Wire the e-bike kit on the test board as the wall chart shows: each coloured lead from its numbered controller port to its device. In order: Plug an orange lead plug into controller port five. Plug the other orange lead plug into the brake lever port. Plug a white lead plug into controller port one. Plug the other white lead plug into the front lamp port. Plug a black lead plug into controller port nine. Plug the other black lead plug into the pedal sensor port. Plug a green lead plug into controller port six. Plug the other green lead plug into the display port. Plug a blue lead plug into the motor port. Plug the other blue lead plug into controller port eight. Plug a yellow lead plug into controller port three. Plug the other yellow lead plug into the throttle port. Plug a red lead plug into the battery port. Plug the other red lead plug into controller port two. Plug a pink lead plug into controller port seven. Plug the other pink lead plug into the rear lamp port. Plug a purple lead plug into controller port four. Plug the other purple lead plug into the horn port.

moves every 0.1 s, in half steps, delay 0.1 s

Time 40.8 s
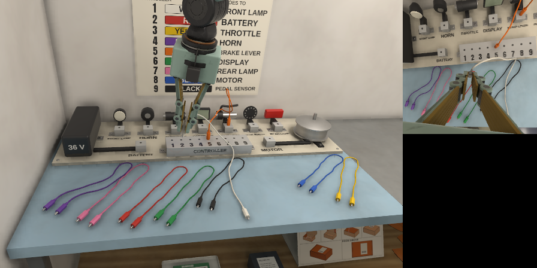C529 R496600442488598517599512496011e579435383

R463512572543486492500
R469522569544486494500
R478530554542488494500
R484538539538488495500
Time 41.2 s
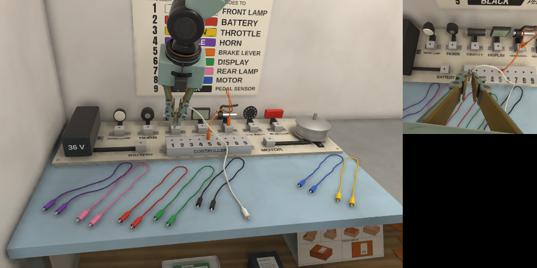C529 R489603456491591540599506509011e571442381

R488546521532490495500
R492554510524492497500
R497550503516496498500
R500536500
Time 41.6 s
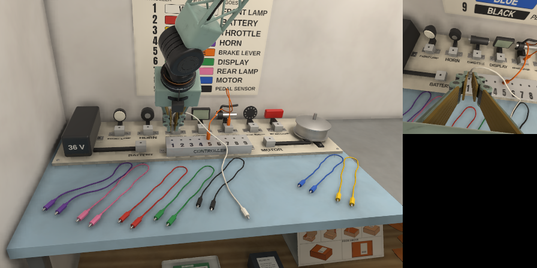C529 R487614460491583556599500515011e562453378

R500520500
hold
hold
hold
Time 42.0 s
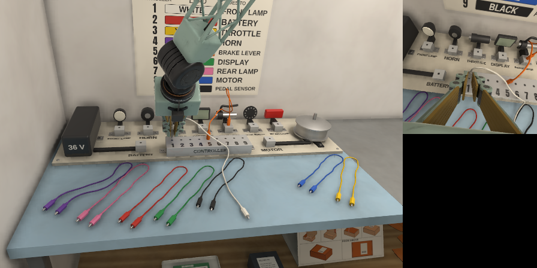C529 R487616460491582557599500516011e561455378

R502504500
R502510500502500500500
R502514500
R500516500
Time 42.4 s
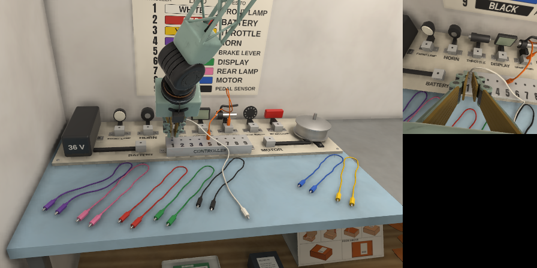C529 R487617460491582557599500516011e560455378

R500516500
R500518500
R500522500
R500524502
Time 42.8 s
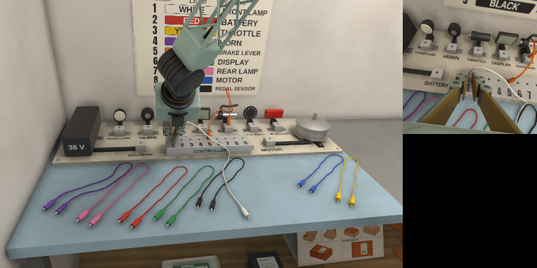C529 R487620460491581558599500516011e559457378

hold
hold
R502504500
R502498500
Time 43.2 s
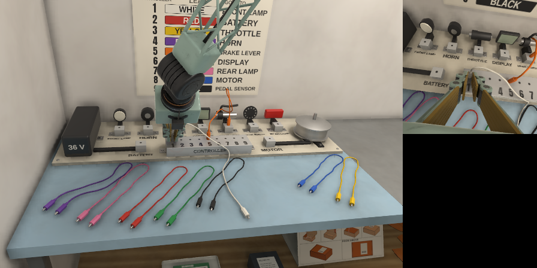C529 R487621460491581558599500516011e558459379

hold
R502498501
hold
hold
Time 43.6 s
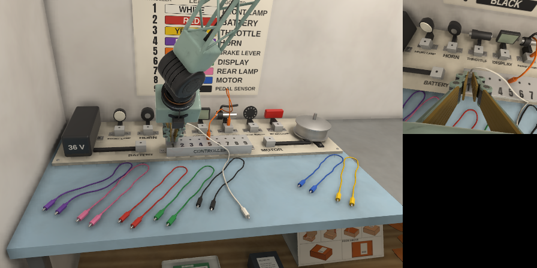C529 R487621460490581557599500516011e559458379

hold
hold
R500498500502500500510
R500500500500500498509
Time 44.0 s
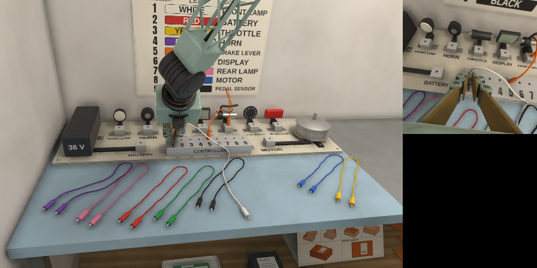C529 R487621460490581557599501516011e559458379

hold
hold
hold
hold
hold
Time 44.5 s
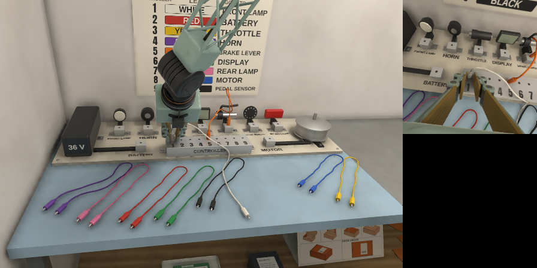C529 R487621460491582557599500516021e559458379

R503490493
R504476483500500500506
R509458469491500498500
R515450460480500494500
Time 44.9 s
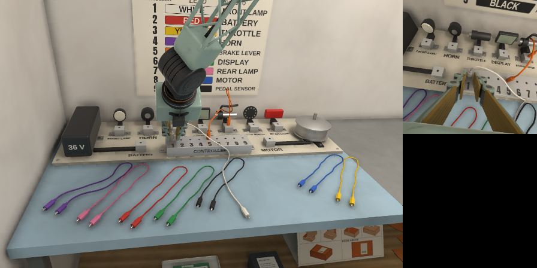C529 R488617456491582556599500516021e561454377

R523456456473498492500
R528468454469496491500
R536482451467496489500
R543486447463498490500
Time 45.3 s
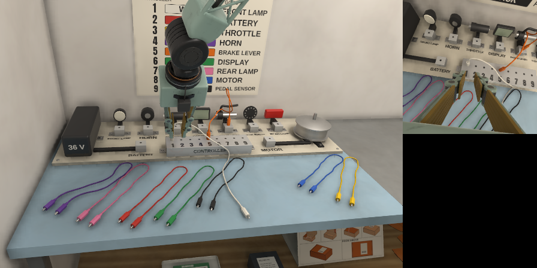C529 R493609447494591540598498519027e567444377

R549494444460498489500
R554498442458496489500
R559502437456496488500
R560502433454496488500
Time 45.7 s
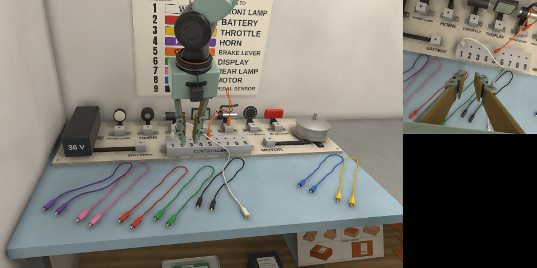C529 R503609437499598520598496522027e572440379

R558504433454496488500
R561504435454496488500
R561504435454496488500
R561504435454496488500
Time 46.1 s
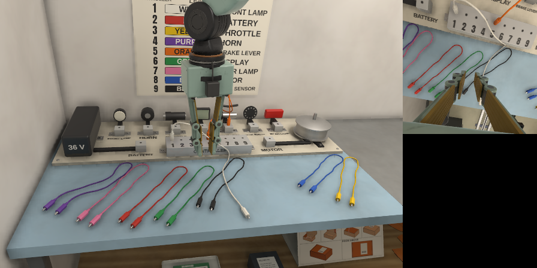C529 R515609423506600493597496526027e577438385

R559506435454496486500
R561506435454496486500
R559508435454496488500
R559510435454498488500
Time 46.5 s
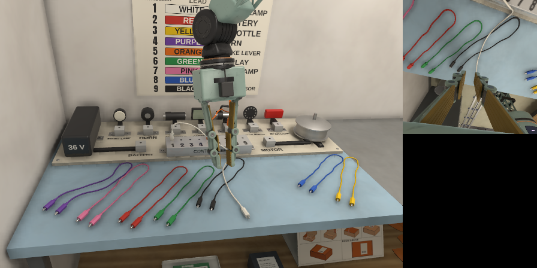C529 R528610408515591463595496530027e578444394

R555514438454498488500
R549524444454496486500
R541534456456496486500
R527546473458496487500
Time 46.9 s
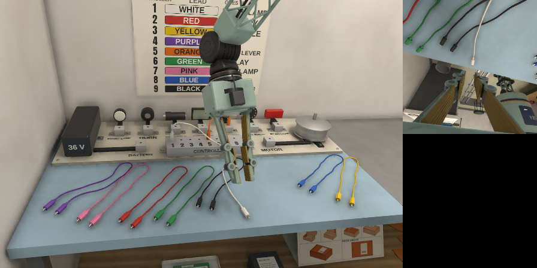C529 R538614397523576439594498534027e575457403

R515552486461496491500
R505544497472498492500
R502532500483500496500
R500516498
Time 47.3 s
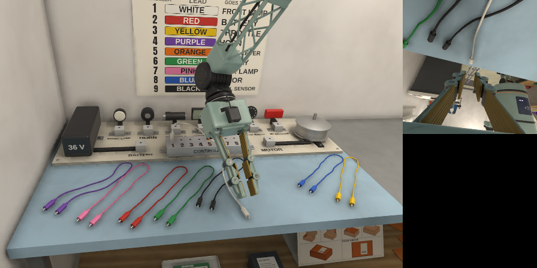C529 R540622396528562427593499536027e571474410

hold
hold
hold
R500518500
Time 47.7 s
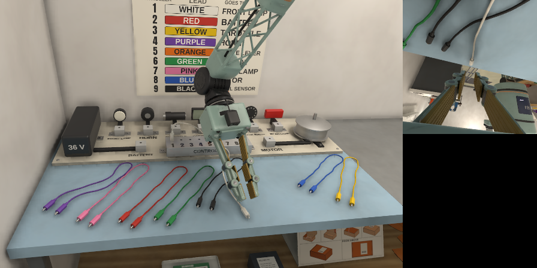C529 R540624395528561426593500536027e571478412

R500536500
R500548502
R499546502
R500534502
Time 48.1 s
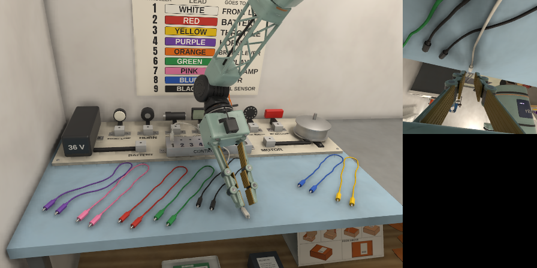C529 R540632396528561426593500536027e569485414

R500522500
hold
R500504500
R500502500502500500490
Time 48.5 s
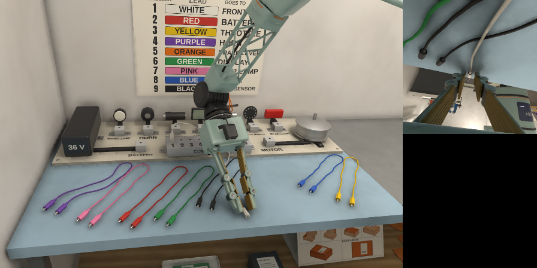C529 R540634396528561426593500536027e569487414

R500502500500500500490
R500502500500500500490
R500502500500500500475
hold
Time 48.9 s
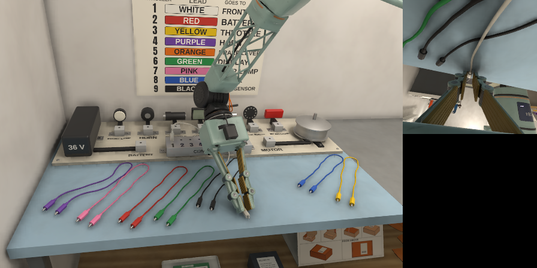C529 R540635396528561426593500536017e568487414

hold
hold
hold
hold
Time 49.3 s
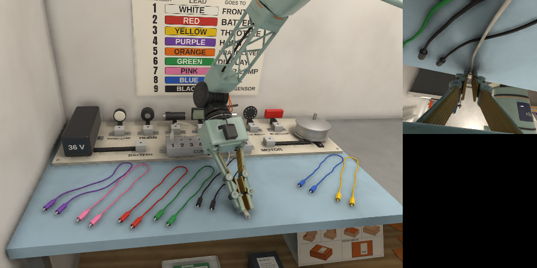C529 R540635396528561426593500536012e568487414

hold
R500488500502500501500
R500472500504500501500
R502446500511500504500
R500426498517502504500
R495408503524502505500
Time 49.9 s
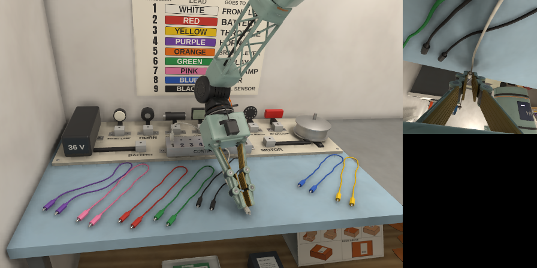C529 R540628396527564428594500535012e571474411

R486404509526500506500
R470410523524500505500
R455420537524500505500
R436438554524502505500
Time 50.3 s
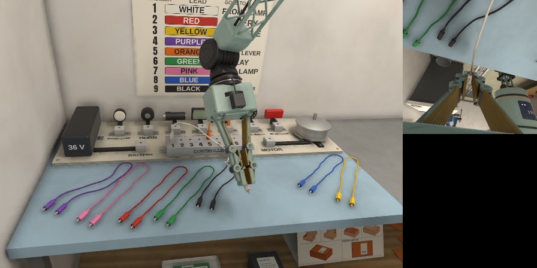C529 R536609399522578441594498533012e577451400

R426452560524502505500
R421466565524502507500
R417472568525502509500
R417474568527504510500
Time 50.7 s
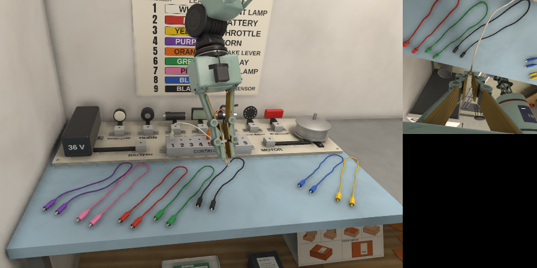C529 R523600409520586452595496532012e577448397

R417474568527504508500
R419472566527504508500
R419474568527502510500
R419474568529502510500
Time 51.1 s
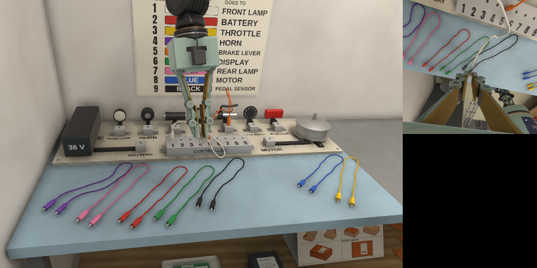C529 R505593425514594469596495529012e573450394

R417476568529502510500
R415476567529502510500
R417476568529502510500
R415480569529504510500
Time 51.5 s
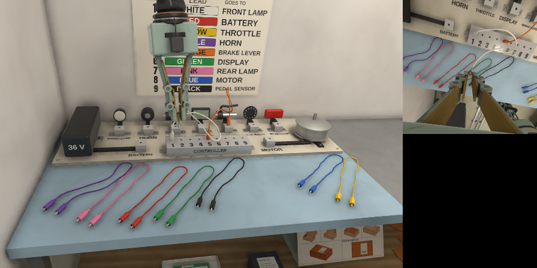C529 R490588437510598483596495527012e570453392

R415486569529504510500
R413492569529502510500
R415496569529502510500
R414502571529502512500
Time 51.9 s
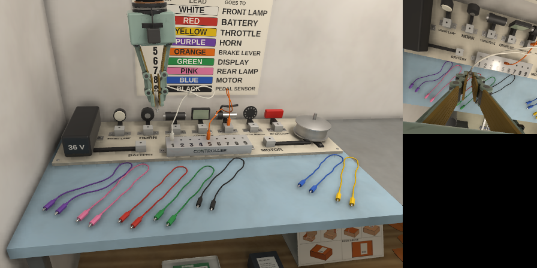C529 R471584453505600502597495524012e562466392

R414506573529502512500
R414510573529502512500
R414512571531502509500
R420518564529502510500
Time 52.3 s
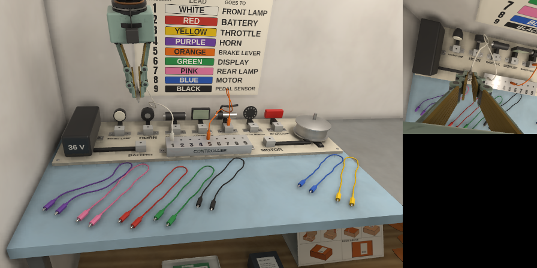C529 R456584466501599517598496521012e556479392

R429524557528502508500
R440536551527502508500
R445554546529502510500
R457572535531502509500
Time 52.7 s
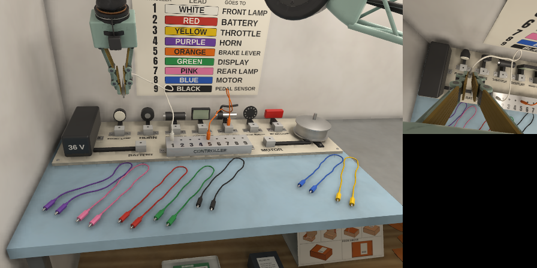C529 R441589478497594534598497518012e547509392

R470578521531500509500
R482578510531500509500
R492576502529500510500
R497572495523500509500
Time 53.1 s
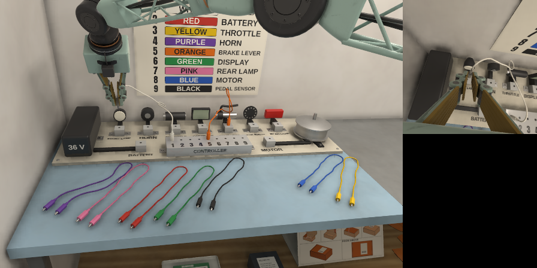C529 R436602482494587550599498516012e545507387

R501568494515500505500
R503558497509500502500
R501544498
R501524498
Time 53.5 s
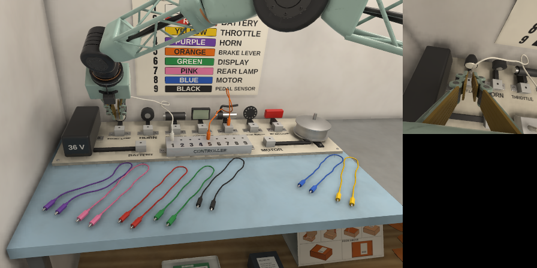C529 R436617482491579560599500516012e543506383

hold
hold
hold
hold
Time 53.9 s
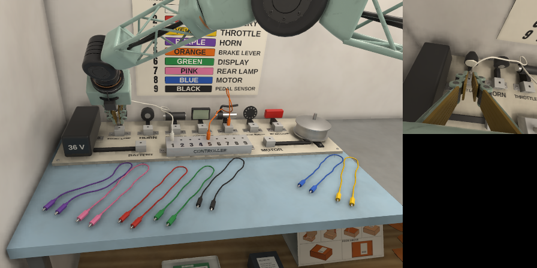C529 R436618482490579560599500516012e543507383

hold
hold
hold
R500506500
R498512500502500500500
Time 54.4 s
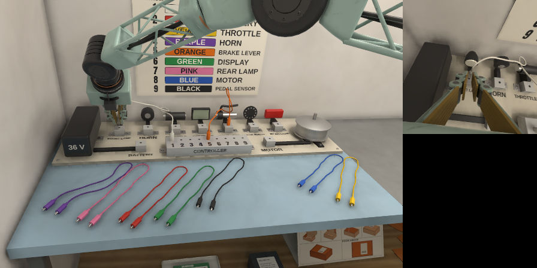C529 R436619482490579560599500516012e543507383

R498516500
R498516500
R500516500
R500518500
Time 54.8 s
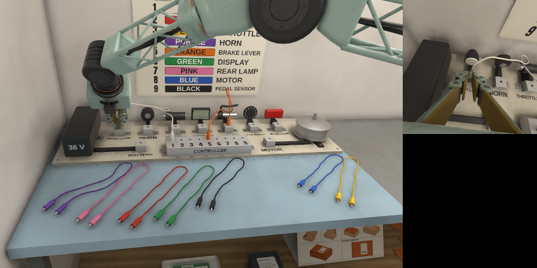C529 R436621482491579561599500516012e542510383

R500522500
R500524500
R500522500
hold
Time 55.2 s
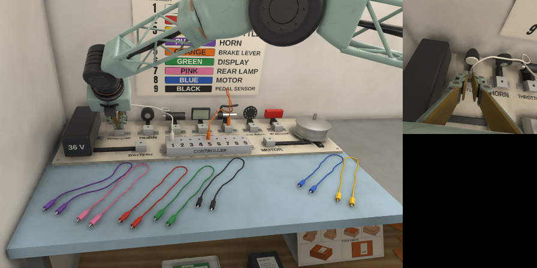C529 R436623482491578562599500516011e542511383

R502508500
R502500500
R500498500
hold
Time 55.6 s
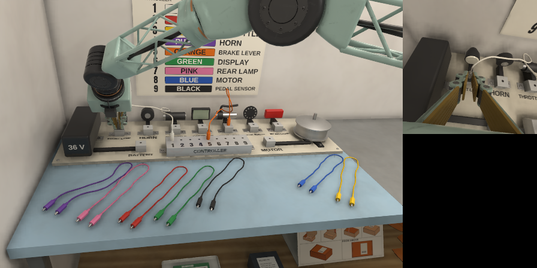C529 R436624482490579561599500516011e542511383

hold
R500498500502500501500
hold
R500500500498500500510
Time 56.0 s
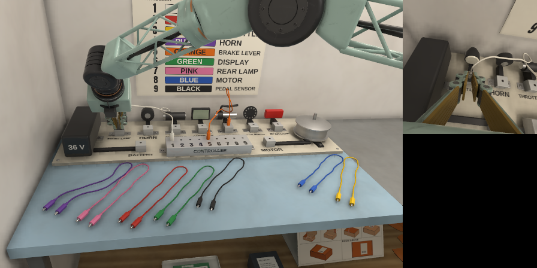C529 R436624482490578562599500516011e542511383

R500500500498500500509
hold
R500502498500500500500
R500500500
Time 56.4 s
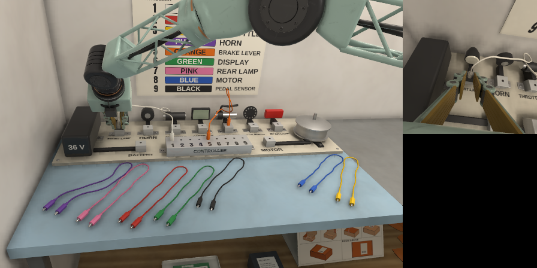C529 R436624482490579561599500516022e542511383

hold
hold
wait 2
R501490494
R503478485498500500506
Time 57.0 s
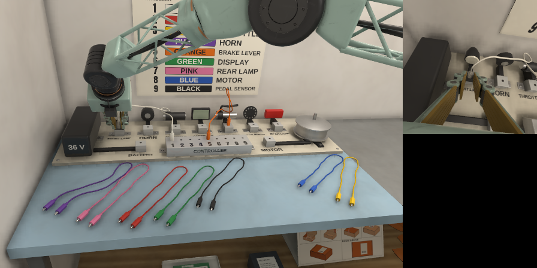C529 R436624482490579561599500516021e542511383

R504454474492502500500
R506436466484502500500
R508424461473504500500
R513420458465506500500
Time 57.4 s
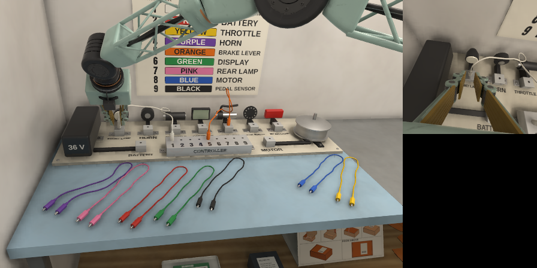C529 R437616477490581557599501515027e543501382

R518420453459508499500
R527426447459508499500
R542436441459508499500
R557452436457508500500
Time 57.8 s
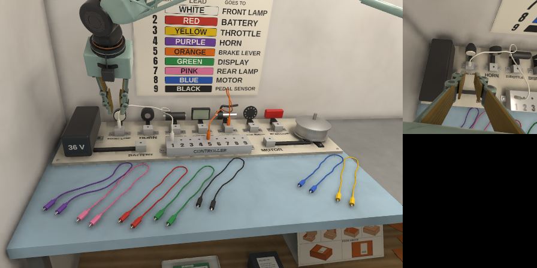C529 R440600467491592538599505510027e548488384

R573474432457508500500
R580490430457508500500
R585504431457506500500
R583512432455506500500
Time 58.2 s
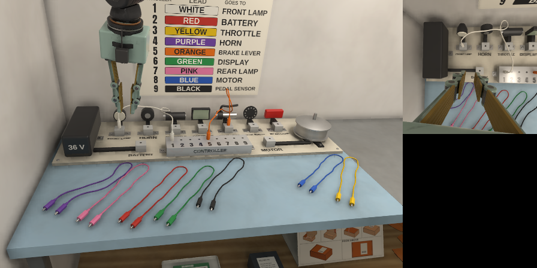C529 R453593454491599515600509503027e557469387

R583518434454508498500
R581524434454508498500
R583528434456506498500
R583526432457506500500
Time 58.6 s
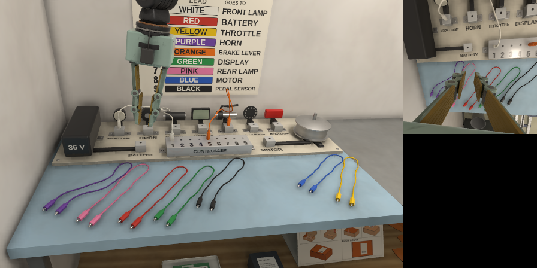C529 R472598438489598486599510494027e568457394

R581526434457506500500
R581528434455506500500
R583530434455506500500
R581530432457506500500
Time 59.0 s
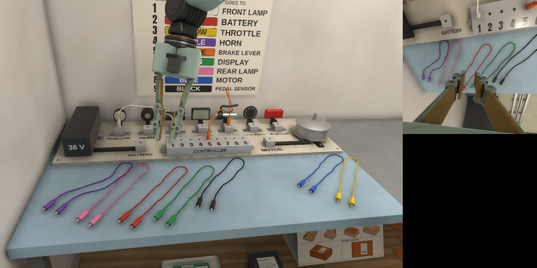C529 R487602426487593464599509488027e574454399

R581532432457506500500
R577534435457506500500
R571540445457506500500
R559546454459504499500
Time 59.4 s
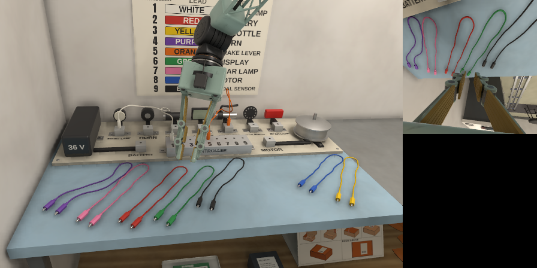C529 R503609412483580442598506481027e579457407

R542558470459504499500
R521562485463504500500
R509550496474504502500
R504532499484502502500
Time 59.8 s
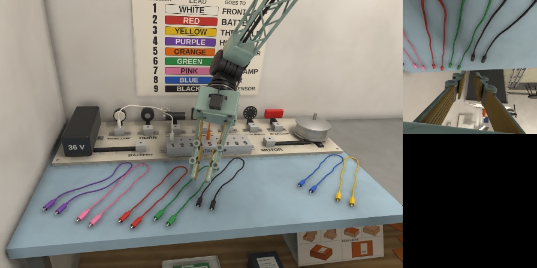C529 R512621405481561423597501476027e579477421

R502514500
R500508500
hold
hold
